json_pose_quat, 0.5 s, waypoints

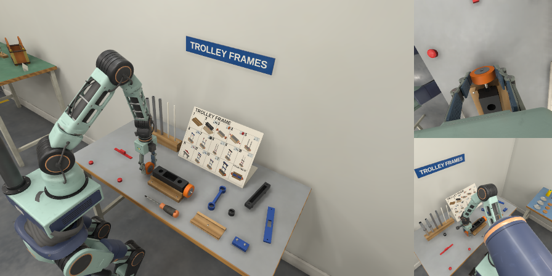R 413 -33 51, 0 0 -100, 100 -1 0, 62. Base. Camera -267 -770 974, 69 41 -60, 54 -84 6
{"arm": {"position": [0.413, -0.033, 0.051], "rotation": [0.002, 0.711, 0.704, -0.001], "gripper": 0.062}, "base": [0.000, 0.000, 0.000]}

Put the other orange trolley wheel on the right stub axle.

{"arm": {"position": [0.412, -0.061, 0.052], "rotation": [0.002, 0.711, 0.703, -0.001], "gripper": 0.051}}
